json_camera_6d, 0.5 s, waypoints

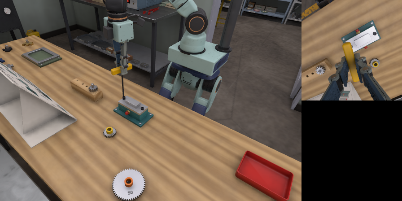R -112 -125 758, -2 78 62, 62 50 -60, 17. Base. Camera 596, 3 -78 -63
{"arm": {"position": [-0.112, -0.125, 0.758], "rotation": [0.780, -0.377, 0.499, 0.625, 0.498, -0.601], "gripper": 0.017}, "base": [0.000, 0.000, 0.000]}

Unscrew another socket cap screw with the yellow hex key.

{"arm": {"position": [-0.095, -0.131, 0.739], "rotation": [0.962, 0.189, -0.196, -0.271, 0.596, -0.756], "gripper": 0.000}, "base": [0.000, 0.000, 0.000]}
